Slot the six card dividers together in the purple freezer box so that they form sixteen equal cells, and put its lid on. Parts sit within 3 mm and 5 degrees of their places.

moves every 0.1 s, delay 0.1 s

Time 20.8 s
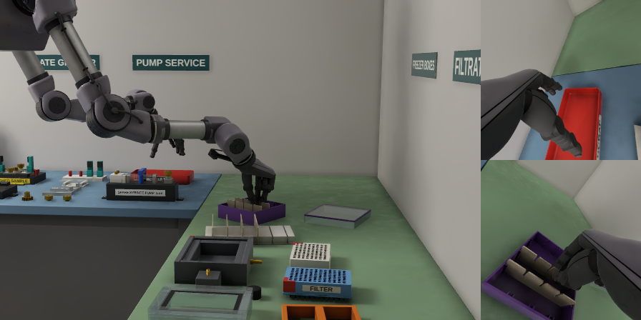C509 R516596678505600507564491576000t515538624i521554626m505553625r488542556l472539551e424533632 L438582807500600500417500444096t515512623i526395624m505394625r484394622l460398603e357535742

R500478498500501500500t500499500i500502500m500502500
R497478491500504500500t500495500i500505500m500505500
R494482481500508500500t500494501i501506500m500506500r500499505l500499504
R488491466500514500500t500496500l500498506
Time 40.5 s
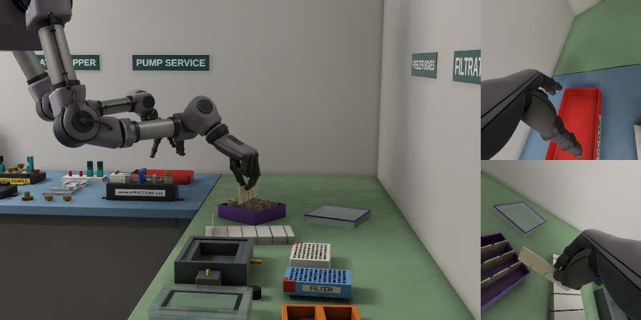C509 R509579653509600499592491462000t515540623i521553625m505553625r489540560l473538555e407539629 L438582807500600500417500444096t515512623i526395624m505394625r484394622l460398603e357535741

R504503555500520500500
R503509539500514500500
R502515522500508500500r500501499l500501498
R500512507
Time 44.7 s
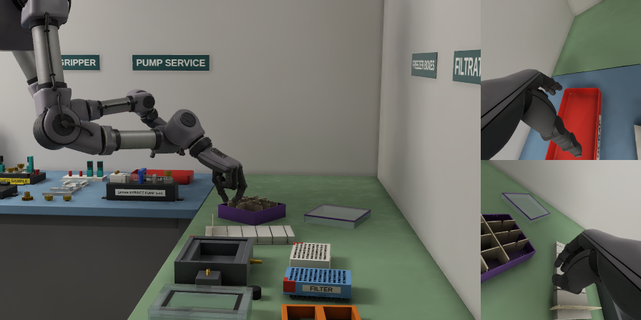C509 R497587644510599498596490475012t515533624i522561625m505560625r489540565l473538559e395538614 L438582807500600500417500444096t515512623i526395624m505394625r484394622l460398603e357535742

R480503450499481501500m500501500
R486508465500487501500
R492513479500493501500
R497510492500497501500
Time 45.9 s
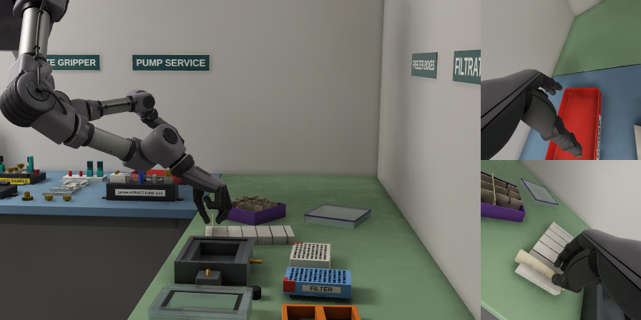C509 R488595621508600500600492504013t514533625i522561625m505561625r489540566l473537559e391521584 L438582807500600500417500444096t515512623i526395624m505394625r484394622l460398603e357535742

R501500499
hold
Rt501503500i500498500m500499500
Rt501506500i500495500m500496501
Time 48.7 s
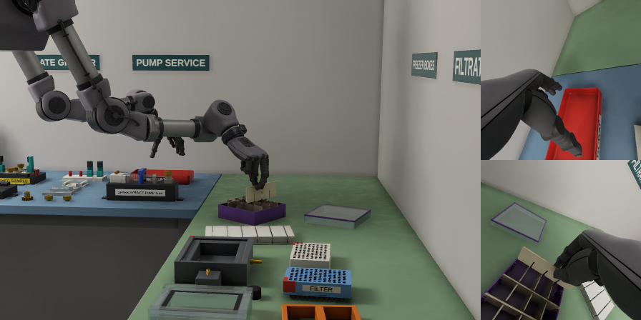C509 R516584673510599497575491435000t515542624i521554626m505554625r488543556l472540551e418534657 L438582807500600500417500444096t515512623i526395624m505394625r484394622l460398603e357535741

hold
R500502500
R499504501
R499505501
R499505501
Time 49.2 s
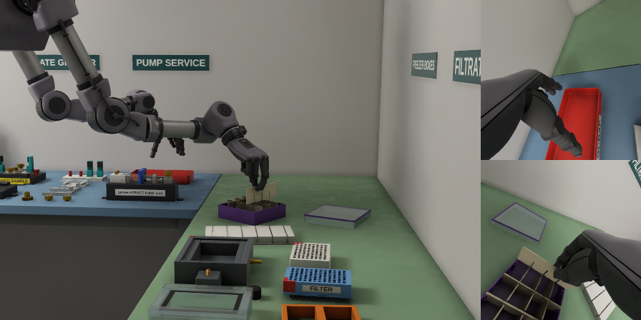C509 R516584673510599497576491435000t515542624i521554626m505554625r488543556l472540551e418535657 L438582807500600500417500444096t515512623i526395624m505394625r484394622l460398603e357535742

R500506500
R500507500
R500509500
R500511500
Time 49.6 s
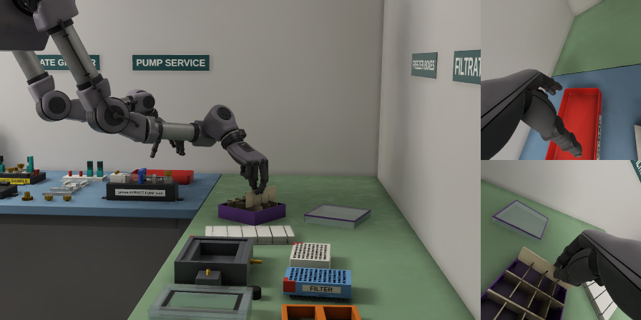C509 R516587673510599497576491435000t515542624i521554626m505554625r488543556l472540551e418535657 L438582807500600500417500444096t515512623i526395624m505394625r484394622l460398603e357535742

R500513500
R500514500
R500513500
R500512500
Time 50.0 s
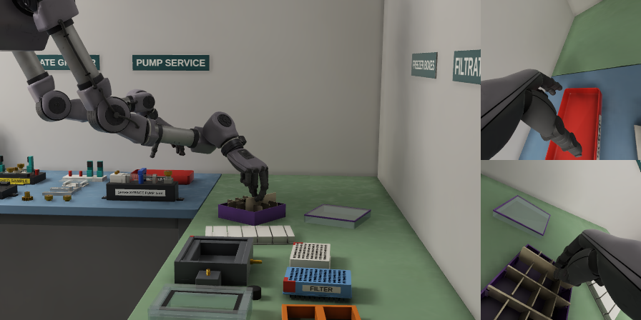C509 R516592673510599497576491435000t515542624i521554626m505554625r488543556l472540551e419534658 L438582807500600500417500444096t515512623i526395624m505394625r484394622l460398603e357535742

R500510499
R500506500
R500503500
hold
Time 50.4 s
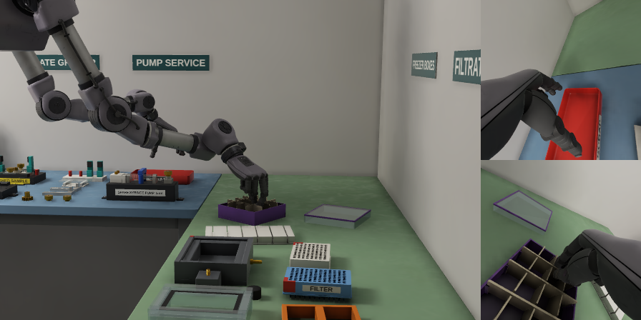C509 R516597673510599497576491435000t515542624i521554626m505554625r488543556l472540551e419534658 L438582807500600500417500444096t515512623i526395624m505394625r484394622l460398603e357535742

hold
hold
R500500500t501507497i500495498m500497499 L500488500
R500499500t500499500i500499500m500499500 L500475500499499500500
R500497500i500501500m500501500 L501470498494497500500
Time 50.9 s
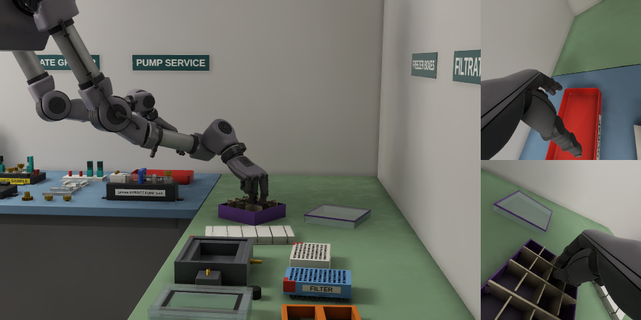C509 R516597673510599497576491435000t515542624i521554626m505554625r488543556l472540551e419534658 L438581807500600500417500444096t515512623i526395624m505394625r484394622l460398603e357535741

R500493500 L501473496489494501500
R500486500t500500499i500501500m500502500 L501478495485492501500
R499478501500501500500t500499500i500502500 L501482494482491501500
R496470505503501502500t500495500i501505500m500505500 L501487493480490501500
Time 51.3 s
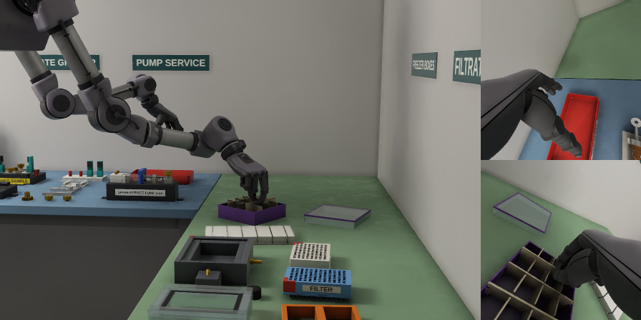C509 R516593673510599497576491435001t515540625i521556626m505556625r488543556l472540551e418534658 L438569805500599486422491438096t515512623i526395624m505394625r484394622l460398603e360533744

R491466511508501504500t500493500i501506500m500506500r500498504l500499504 L501488492479488501500
R485469517514502507500i500504500m500504500r500497506 L501490492478488501500
R479475523518502510500i500501500m500501500r500497507l500499505 L501491492477488500500
R475479528522502511500r500499506l500499504 L500491492477488500500
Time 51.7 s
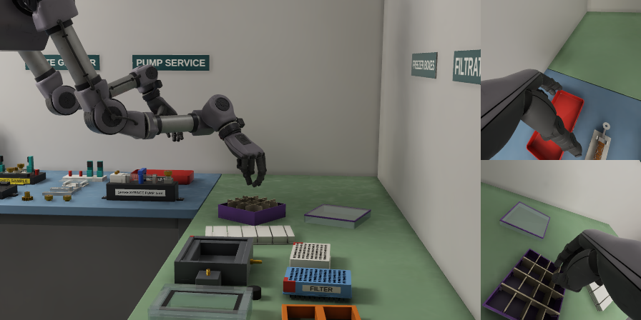C509 R512580678505600509574502433012t515534624i522561626m505562625r488541560l473539554e416535657 L439563800504590456433470432096t515512623i526395624m505394625r484394622l460398603e362531752

R472481531524503512500l500499504 L500491491477488501500
R471482532525503513500 L500492490477488501500
R471482533526502514500 L500492490477487501500
R470482533526502514500r500500501 L500491490477487501500
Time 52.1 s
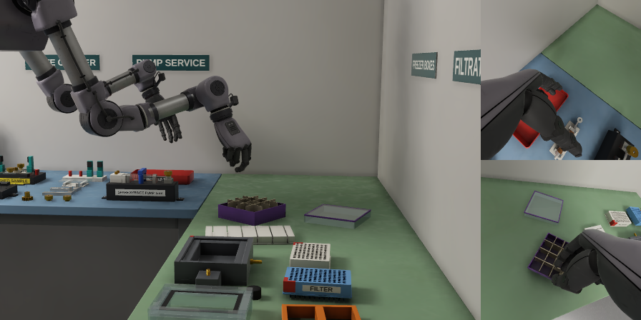C509 R500571692490590541569537437013t515533624i522561626m505561625r489540565l473538559e413536656 L440559795513570430446446436096t515512623i526395624m505394625r484394622l460398603e360530759

R470483533526503514500 L500492490477488501500
R470483534526503514500 L500492490477488500500
R470484533526503514500 L499492490477487500500
R469483535527503514500 L499492488476487501500
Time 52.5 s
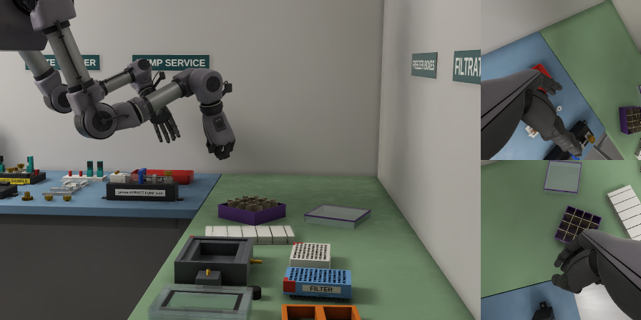C509 R487563707477566572556569455013t515533624i522561626m505561625r489540566l473538559e410538653 L440554790527544414457426449096t515512623i526395624m505394625r484394622l460398603e356530764

R469484535527503514500 L499493488476488501500
R470484535526503513500 L500493489477488501500
R470484535526503513500 L500493488477487501500
R470485535526503513500 L500492488478488500500
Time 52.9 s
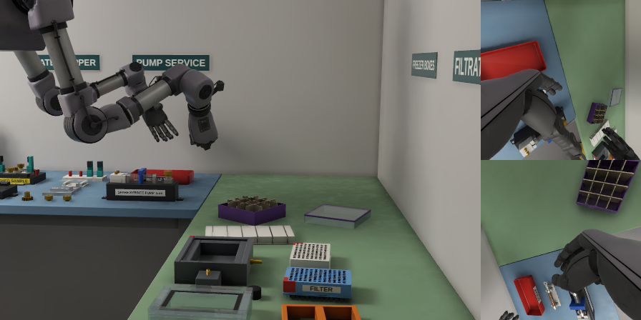C509 R473554723471529591540590484013t515533624i522561626m505561625r489540566l473538559e404540649 L441550785543513411466411471096t515512623i526395624m505394625r484394622l460398603e349532766

R471486534525503513500 L499493488480489500500
R476489528520502511500 L499494491483491501500
R482492521515502508500 L500496493487493501500
R491496511508502505500 L500497496493496500500
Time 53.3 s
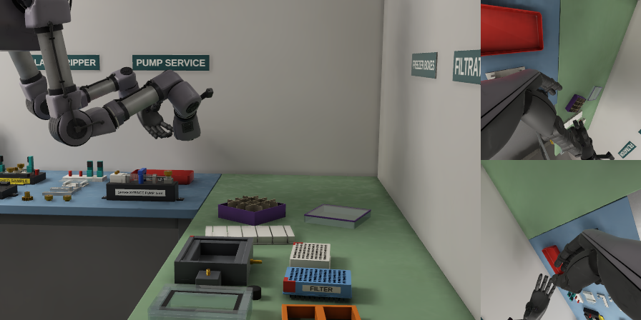C509 R461546737472492596523596515013t515533624i522561626m505561625r489540566l473538559e394541651 L441546780558488419471405493096t515512623i526395624m505394625r484394622l460398603e341535764

R497499504503501502500
R500500500501500500500 L500500500
hold
hold
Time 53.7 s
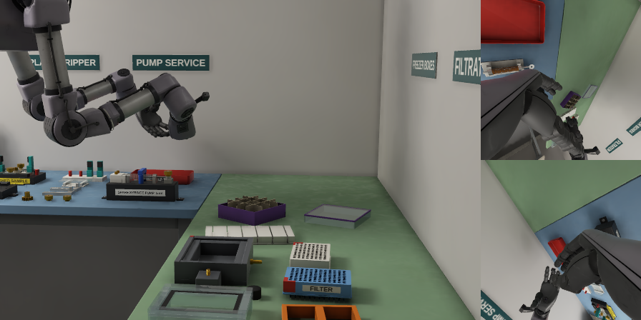C509 R459545740474483595520595522013t515533624i522561626m505561625r489540566l473538559e392542651 L441545779560483422471404498096t515512623i526395624m505394625r484394622l460398603e339535763

hold
R500501500
R500501501
R500501501
hold
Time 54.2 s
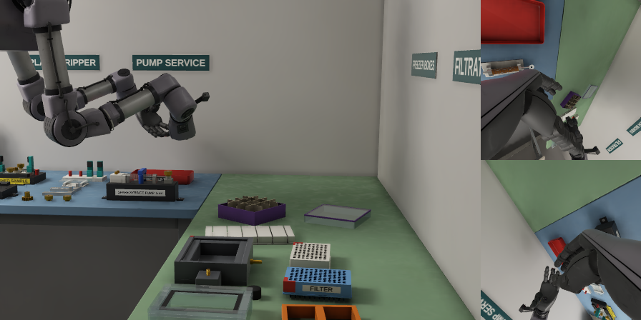C509 R459545740474483595520595522013t515533624i522561626m505561625r489540566l473538559e392542651 L441545779560483422471404498096t515512623i526395624m505394625r484394622l460398603e340535763

hold
hold
Rt500492502i501512501m500504501r500500501l500500501
Rt499469502i503536498m500524501r500501513l500499507
Rt500446493i505554489m500550494r499525540l499507529
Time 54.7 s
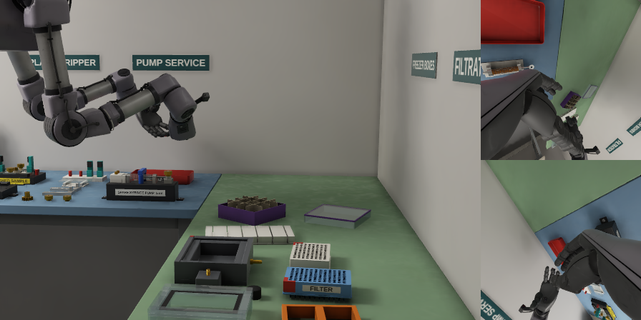C509 R459545740474483595520595522023t514528626i522568626m505564626r489540567l473538560e392542651 L441545780560483422471404498096t515512623i526395624m505394625r484394622l460398603e340535763

Rt501444484i506553481m500559483r494571542l492542544
Rt501460482m500546480r492588519l483583518
Ri502518487r495560498l484575495
Rt500490492m500510493r497528488l491541480
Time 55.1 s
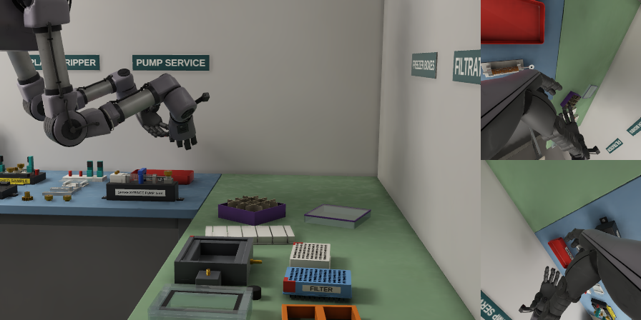C509 R459545740474483595520595522096t515469613i528627609m505628610r483616611l461600602e392542652 L441545780560483422471404498096t515512623i526395624m505394625r484394622l460398603e340535763

Rt500496496r499510493
Rm500501499r499507496l499506493
Rt500499498
Li500499500
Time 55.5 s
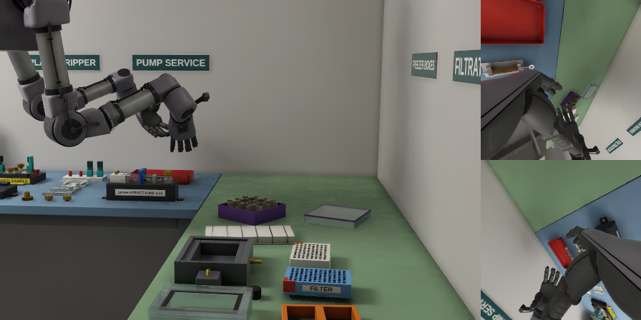C509 R459545740474483595520595522096t515463608i529632604m505633605r481633602l455624584e392542652 L441545780560483422471404498096t515512623i526395624m505394625r484394622l460398603e340535763

Lt500505498i501493497m500497498r500499500
Lt500514494i502485492m500489494r499493496l499497498
Lt500520488i503478485m500483489r498484490l498489492
Lt500520486i502480485m500478483r498477483l496482485
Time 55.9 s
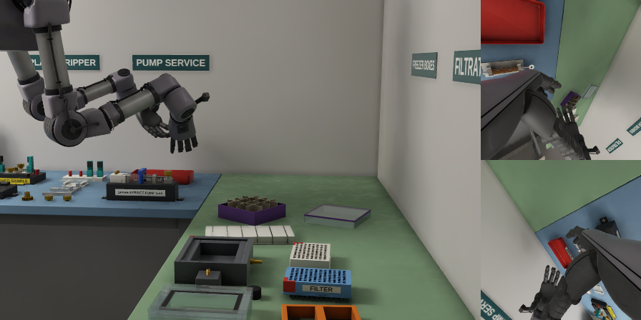C509 R459545740474483595520595522096t515463607i529632604m505633605r481633602l455625582e392542652 L441545780560483422471404498096t515521620i527386621m505387621r483389619l460397602e340535763

Li502487486r498484487l496481482
Lt500506494i501493492m500491492l497488488
Lm500496497r499495495
Ll499497496
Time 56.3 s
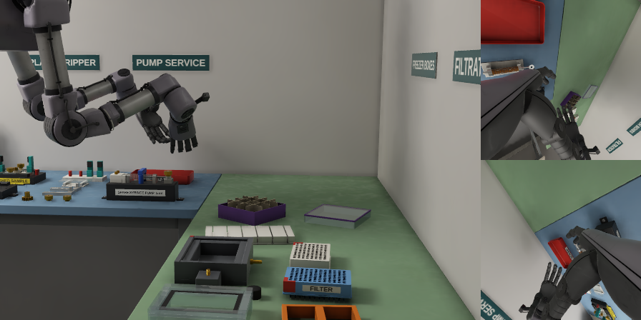C509 R459545740474483595520595522096t515463607i529632604m505633605r481633602l455625582e392542652 L441545780560483422471404498096t515537607i529368605m505368606r481370605l456377585e340535763

B501500499
B506500493
B514501483
B523503472
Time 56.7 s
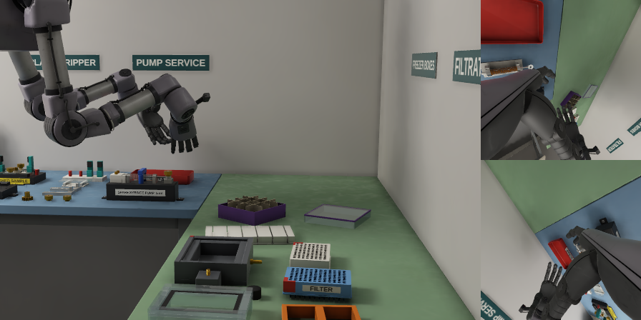C509 R461545739476483596520596522096t515463607i529632604m505633605r481633602l455625582e392542652 L443545779559483421471404498096t515538607i529368604m505367606r481367602l455375582e341535764

L502499501 B532504462
B540504453
B547503445
B554504436
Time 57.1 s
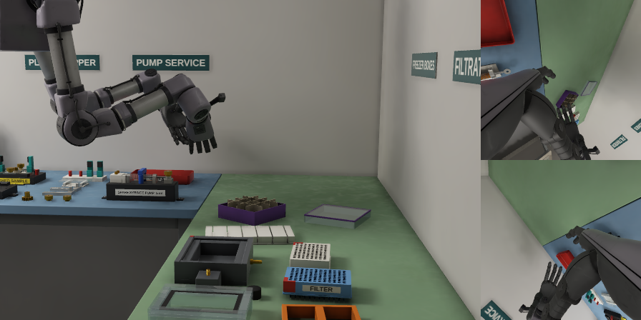C509 R478545734487483598522596519096t515463607i529632604m505633605r481633602l455625582e398542655 L466545776549483415471404502096t515538606i529368604m505367606r481367602l455375582e359535772

B558504431
B563504426
B565504424
B566504421
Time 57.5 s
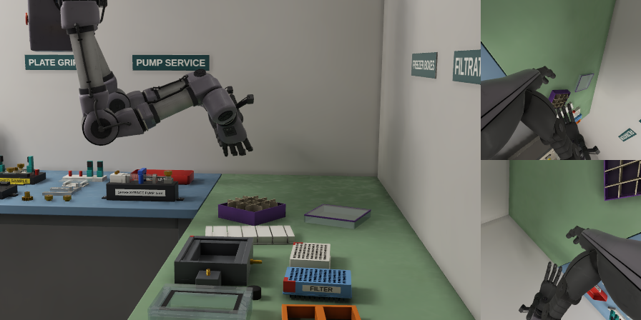C509 R507545720508483598526595514096t515463607i529632604m505633605r481633602l455625582e412542659 L504545764530483406472404508096t515538606i529368604m505367606r481367602l455375582e398535782

B568504418
B568504419
B565504423
B562504427
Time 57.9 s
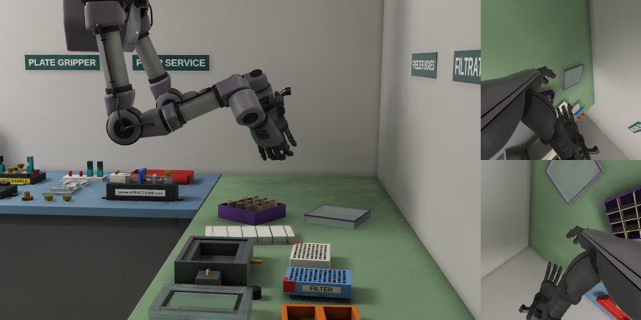C509 R536545697531483593529595507096t515463607i529632604m505633605r481633602l455625582e429542661 L543545740507483402474404515096t515538606i529368604m505367606r481367602l455375582e444535783

B558504431
B554503436
B547503444
B540503452
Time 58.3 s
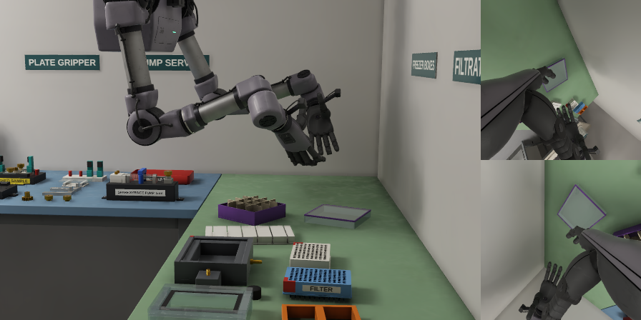C509 R555545673549483585530595501096t515463607i529632604m505633605r481633602l455625582e443542659 L571545713487483402478404519096t515538606i529368604m505367606r481367602l455375582e484535775

B532503461
B524503471
B515502482
B506501492
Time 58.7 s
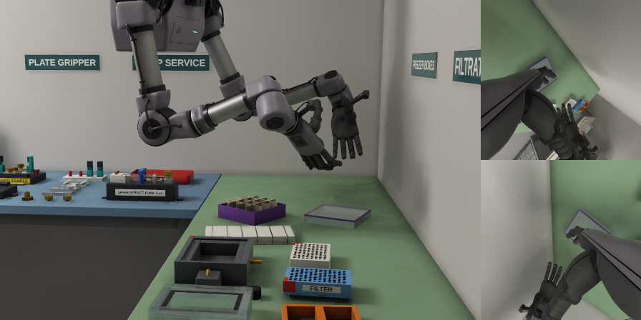C509 R563545658558483580530595498096t515463607i529632604m505633605r481633602l455625582e451542656 L583545697477483404480404522096t515538606i529368604m505367606r481367602l455375582e505535767

hold
hold
hold
hold
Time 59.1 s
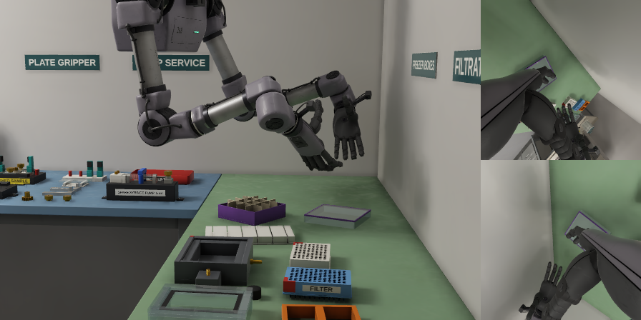C509 R563545658559483579530596498096t515463607i529632604m505633605r481633602l455625582e452542656 L583545696476483404480404522096t515538606i529368604m505367606r481367602l455375582e508535766

hold
hold
R500512499 L500512499
R499525498 L500525498
R498535497 L499535497
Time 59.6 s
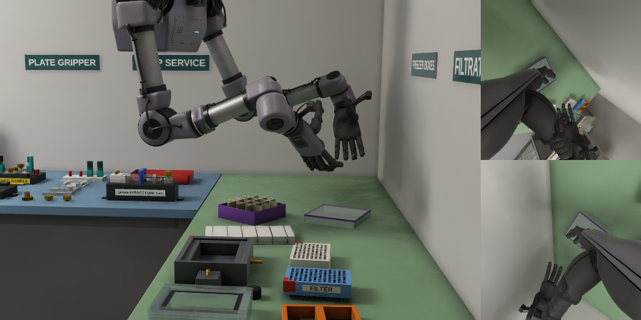C509 R563547658559483579530595498096t515463607i529632604m505633605r481633602l455625582e452542656 L583547696476483404480404522096t515538606i529368604m505367606r481367602l455375582e507535765

R498539497500501500500 L500539496500501500500
R499540497 L500540496
R499540497 L500541497
R499535497 L499536498
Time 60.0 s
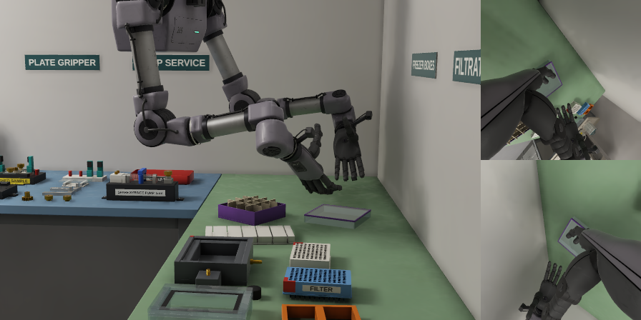C509 R563563656559483579530595498096t515463607i529632604m505633605r481633602l455625582e450542653 L583563695475483405480405523096t515538606i529368604m505367606r481367602l455375582e508535762

R499528497 L500528497
R500516498500501501500 L500515498501500500500
L500505500
hold
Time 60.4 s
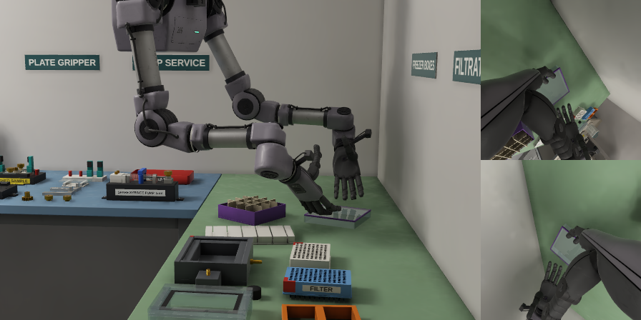C509 R562575655560483578530595498096t515463607i529632604m505633605r481633602l455625582e451542651 L583574694475483405480405522096t515538606i529368604m505367606r481367602l455375582e511534759

L500500500
hold
hold
R500500501
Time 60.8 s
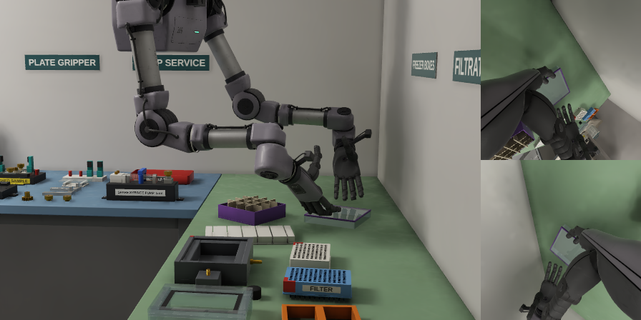C509 R562575655560483578529596498096t515463607i529632604m505633605r481633602l455625582e451542651 L583575694475483405480404522096t515538606i529368604m505367606r481367602l455375582e511534759

R500499501
hold
hold
hold
R500504501 L500503500
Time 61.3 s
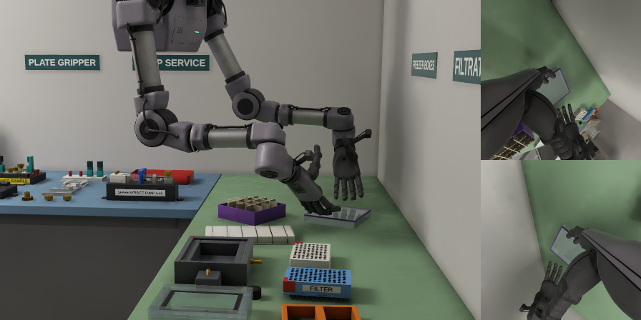C509 R562575655560483578529596498096t515463607i529632604m505633605r481633602l455625582e451542652 L583575694475483405480404522096t515538606i529368604m505367606r481367602l455375582e511534759

R500508501 L499507499
R501511501 L499512498
R500514500 L500514499
R500514500 L501514500
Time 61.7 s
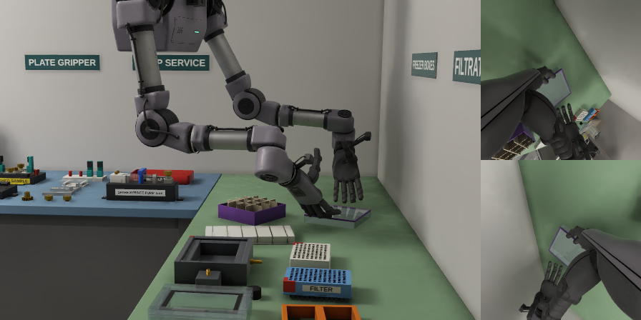C509 R563578656560483578529596498096t515463607i529632604m505633605r481633602l455625582e451542651 L583578693475483405480404522096t515538606i529368604m505367606r481367602l455375582e512534758

R500511500 L500511500
R502506502 L499506498
R502503504 L498503496
R502501506 L497501495
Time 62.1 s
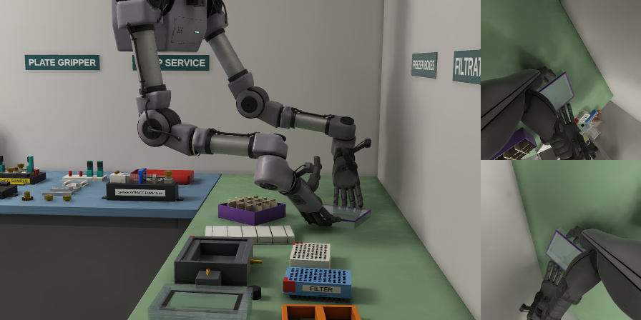C509 R563582656560483578530596498096t515463607i529632604m505633605r481633602l455625582e453541651 L583582693475483405480404522096t515538606i529368604m505367606r481367602l455375582e514532757

R503500505 L497501495
R503500504 L497500495
R502500505 L497500494r500501501
R501500505r500499500
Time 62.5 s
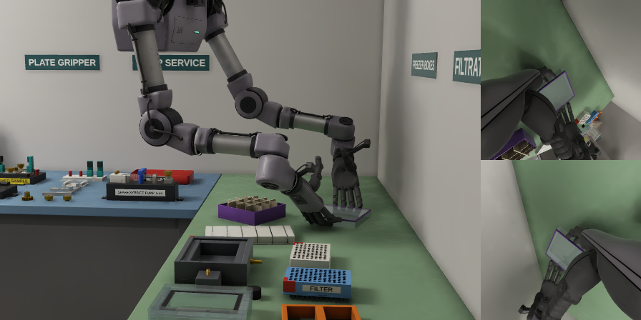C509 R564582658560484578529596497096t515463607i529632604m505633605r481634601l455625582e454541652 L582582692475485404480404521096t515538606i529368604m505366605r481366601l455375582e513533756

L497500496498501501500r500502502
R501500504502500499500
Rm500499502r500499501 Lm500501501
R501497504 L497497497r500503502
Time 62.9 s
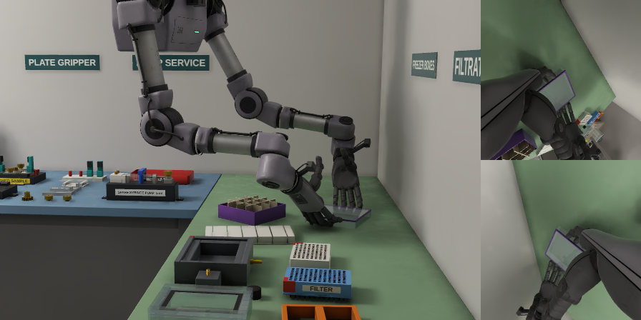C509 R564583658560485578529596496096t515463607i529632604m505634604r481634601l455625582e454541653 L582583691474486404479404520096t515538606i529368604m505366605r481366601l455375582e513533756

R501485504r500498502 L497485497m500502501r500503503
R500471504 L498471497
R500462503 L498462497r500504503
R497462504m500496503 L495463497m500503502r501505504
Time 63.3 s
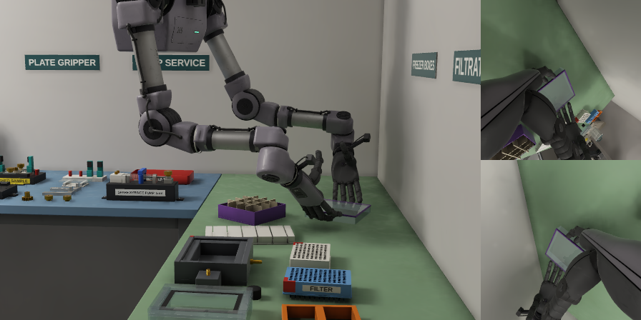C509 R564577658561486578528596495096t515463607i529632604m505636604r481634601l455625582e452542655 L582577691474486404480404520096t515538606i529368604m505365604r481365600l455375582e510534757

R484473506503501499500r500497503 L484474498497502501500
R469487508503503499500 L471487499497504501500r501505504
R455496510503505498500m500496503 L458495499497505502500
R447499511503506498500m500495503r500497502 L451498500497506502500r501506504
